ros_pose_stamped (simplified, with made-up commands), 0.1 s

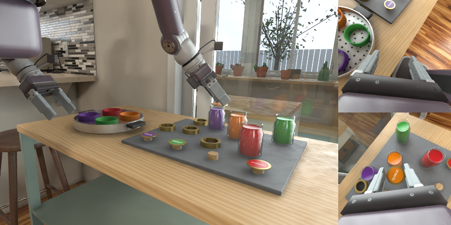R 589 -325 137, 39 -53 -75, -80 -60 1, 49. L 320 79 94, 21 -64 -73, -95 -32 1, 79. Base. Camera -83 -546 245, 83 51 -22, 52 -85 2
right_pose: {position: {x: 0.5892, y: -0.3253, z: 0.1373}, orientation: {x: 0.838, y: -0.418, z: 0.314, w: 0.160}}
right_gripper: {position: 0.0493}
left_pose: {position: {x: 0.3198, y: 0.0788, z: 0.0942}, orientation: {x: 0.759, y: -0.540, z: 0.294, w: 0.215}}
left_gripper: {position: 0.0790}
base: {forward: 0.0000, left: 0.0000, turn_left: 0.000}

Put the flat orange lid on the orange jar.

right_pose: {position: {x: 0.5888, y: -0.3257, z: 0.1370}, orientation: {x: 0.838, y: -0.417, z: 0.315, w: 0.158}}
right_gripper: {position: 0.0467}
left_pose: {position: {x: 0.3199, y: 0.0788, z: 0.0941}, orientation: {x: 0.759, y: -0.540, z: 0.294, w: 0.215}}
base: {forward: -0.0001, left: 0.0000, turn_left: 0.000}
